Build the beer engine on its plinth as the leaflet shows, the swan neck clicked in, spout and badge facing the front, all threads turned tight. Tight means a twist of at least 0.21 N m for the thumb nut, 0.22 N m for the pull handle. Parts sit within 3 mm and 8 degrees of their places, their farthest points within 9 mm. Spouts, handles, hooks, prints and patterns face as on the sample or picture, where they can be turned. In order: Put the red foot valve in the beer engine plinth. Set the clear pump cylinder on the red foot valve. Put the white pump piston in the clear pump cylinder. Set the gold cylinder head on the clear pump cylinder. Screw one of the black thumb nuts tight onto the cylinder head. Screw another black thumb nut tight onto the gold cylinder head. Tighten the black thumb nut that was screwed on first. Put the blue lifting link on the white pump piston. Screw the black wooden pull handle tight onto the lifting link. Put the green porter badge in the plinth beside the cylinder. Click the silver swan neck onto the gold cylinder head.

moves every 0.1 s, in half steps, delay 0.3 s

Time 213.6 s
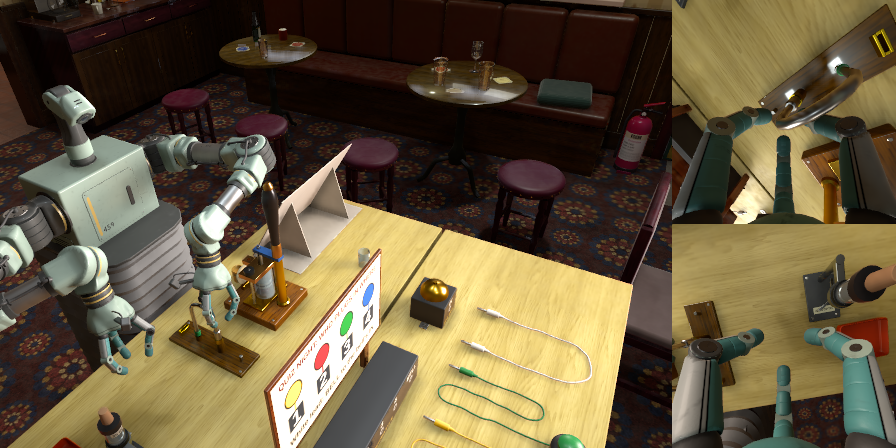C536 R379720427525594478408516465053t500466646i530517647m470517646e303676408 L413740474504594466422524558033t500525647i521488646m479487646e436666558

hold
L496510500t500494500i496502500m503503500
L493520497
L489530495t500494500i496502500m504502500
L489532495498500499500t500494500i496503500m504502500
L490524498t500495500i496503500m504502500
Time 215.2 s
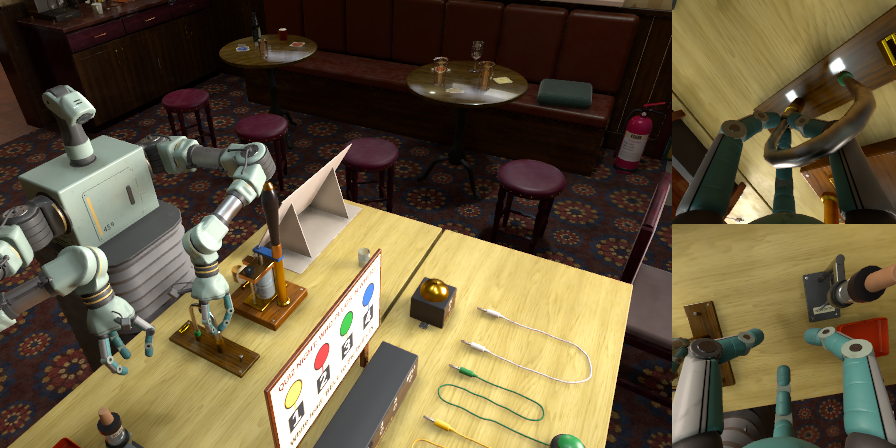C536 R379720427525594478408516465053t500466646i530517647m470517646e303676408 L411746473504594466422525558010t500513647i512494647m490494647e436671555

Li495503498m505502498
L499496502t500496498i493504496m507503496
L499484502t500490495i485508491m514508491
L498468504t500484491i478513485m522512485
L501436507500500500500t500483490i477513484m523512484
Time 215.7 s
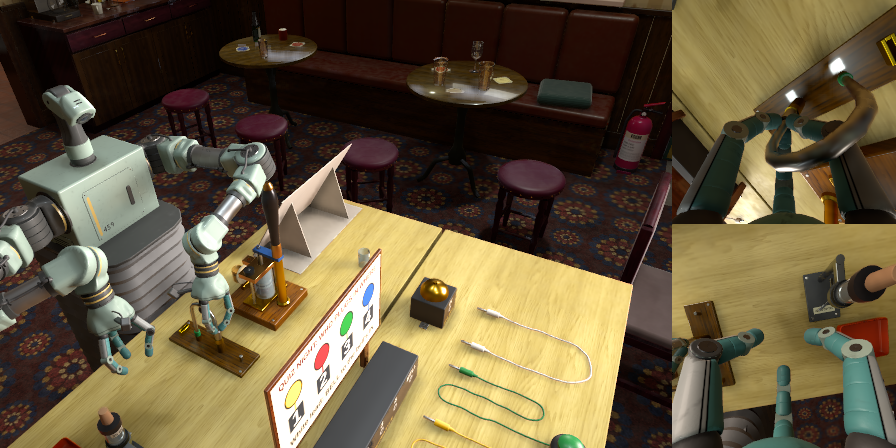C536 R379720427525594478408516465053t500466646i530517647m470517646e303676408 L411746473504594466422525558007t500511646i510494647m490494646e436671555

L502406514t500482490i477513484m525513482
L509384537504500502500t500484491i479512485m524512483
L517374565506500501500
L528380594510500502500t500482489i477513483m527514480
L533392616513500501500t500480487i474515479m529516476
